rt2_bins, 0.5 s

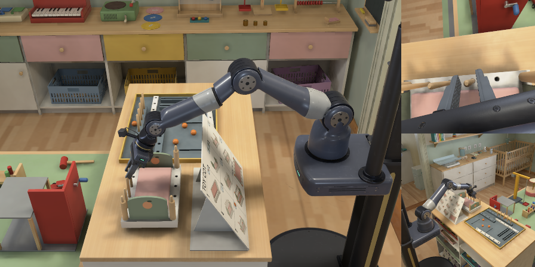R 789 103 114, 48 9 -87, 17 -99 0, 28. Base. Camera 509 1391 1196, 1 -81 -58, -100 0 -2

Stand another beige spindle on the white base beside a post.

0 128 123 157 128 128 126 186 128 128 128
